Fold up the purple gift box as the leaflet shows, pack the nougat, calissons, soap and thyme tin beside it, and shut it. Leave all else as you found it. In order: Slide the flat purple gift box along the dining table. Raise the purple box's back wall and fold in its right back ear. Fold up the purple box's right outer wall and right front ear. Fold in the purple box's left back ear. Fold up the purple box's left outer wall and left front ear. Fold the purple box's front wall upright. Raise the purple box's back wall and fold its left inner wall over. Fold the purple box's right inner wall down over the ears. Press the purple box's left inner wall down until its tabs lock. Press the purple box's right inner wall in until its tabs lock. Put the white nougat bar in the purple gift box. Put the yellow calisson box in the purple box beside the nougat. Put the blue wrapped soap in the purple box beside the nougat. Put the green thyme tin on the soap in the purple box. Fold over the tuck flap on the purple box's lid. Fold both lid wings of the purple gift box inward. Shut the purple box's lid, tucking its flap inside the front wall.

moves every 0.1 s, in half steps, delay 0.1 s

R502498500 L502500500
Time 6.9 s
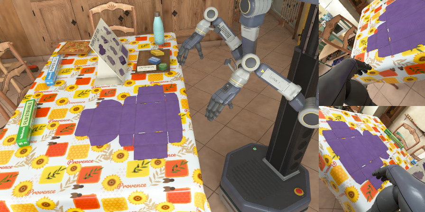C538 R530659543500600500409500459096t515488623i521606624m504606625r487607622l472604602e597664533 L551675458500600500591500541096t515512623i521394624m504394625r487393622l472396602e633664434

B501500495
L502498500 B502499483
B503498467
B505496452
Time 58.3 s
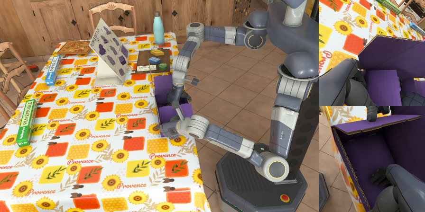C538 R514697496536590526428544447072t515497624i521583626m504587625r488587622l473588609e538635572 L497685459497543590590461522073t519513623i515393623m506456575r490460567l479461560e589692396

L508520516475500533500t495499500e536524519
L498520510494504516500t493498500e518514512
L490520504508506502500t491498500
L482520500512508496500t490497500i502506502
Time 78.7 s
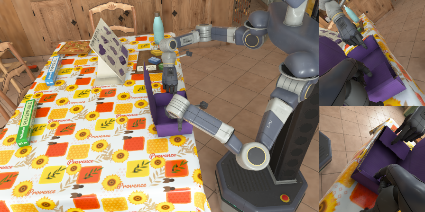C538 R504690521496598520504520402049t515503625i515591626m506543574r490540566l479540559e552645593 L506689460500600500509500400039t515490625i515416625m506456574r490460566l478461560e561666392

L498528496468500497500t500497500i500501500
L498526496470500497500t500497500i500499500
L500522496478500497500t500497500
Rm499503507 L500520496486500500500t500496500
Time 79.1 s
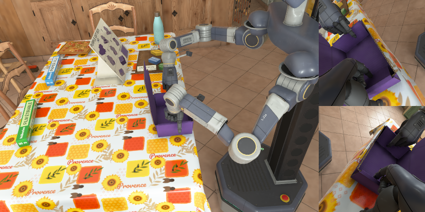C538 R504690521496598520504520402049t515503625i515591626m506543574r490540566l479540559e552645593 L506695459502597477509477403035t515486624i515417625m506456574r490460566l478461560e556661394

L500518496492500500500t500496500
L500516494494500498500t500496500
Lt500496500
hold
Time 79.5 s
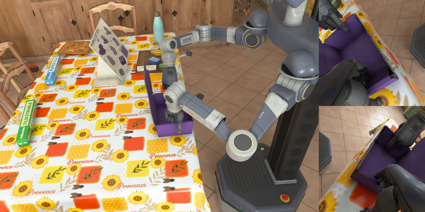C538 R504690521496598519503520402049t515503625i515591626m506543574r490540566l479540559e552645593 L507697459502596471509471405030t515482625i515417625m506456572r490460566l478461560e555661395

Lt500497500
Lt500496500
Rm500503506 L498506492504498500500
Lt500496500
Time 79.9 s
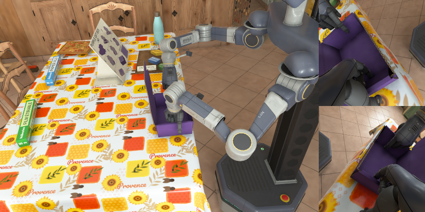C538 R504690521496598519503520402049t515503625i515591626m505543574r490540566l479540559e552645593 L507697459502596471509471405026t515478625i515417625m506456573r490460566l478461560e555661395

L498504492t500496500
Rm500503506
L498502492504500498500t500496500
Lt499496500
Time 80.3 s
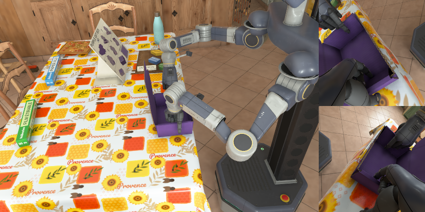C538 R504690521496598519504520402049t515503625i515591626m506543574r490540566l479540559e552645593 L507697459502596472509472404022t516473625i515417625m506456573r490460566l478461560e556661395

L498500492t499496500
Lt500496500
L498498492504498500500t500499500
Rm500503505 L498496492t501493498i501510500m500501499r500500499l501500499
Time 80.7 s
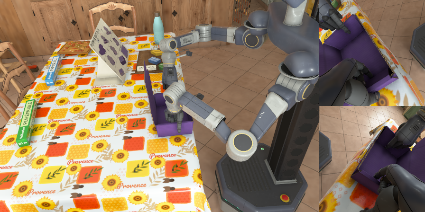C538 R504690521496598519504520402049t515503625i515591626m506543574r490540566l479540559e552645593 L507696458502596473508473404019t515470625i515417625m506455575r490460567l478461560e556661395

L498496492t502480493i502523497m500501497r500500497l501500497
Lt504469485i504533491m500500497
Rm499502506 Lt504467483i503529490m500500497r500500497l501500497
Lt505462481i503522492m500500497r500500497l501500497
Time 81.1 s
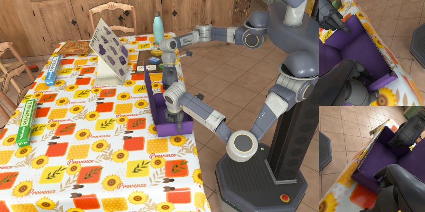C538 R504690521496598520504520402049t515503625i515591626m507543574r490540566l479540559e552645593 L507696458502596473508472404004t515465623i517436623m506455572r490458564l479461557e556661395

Lm500500497r500500497
Lt505463481i502517494m500500497r500500498l500500498
Lt505463480i500513495m500500497r500500498l500500498
Li500511495r500500498l500500498
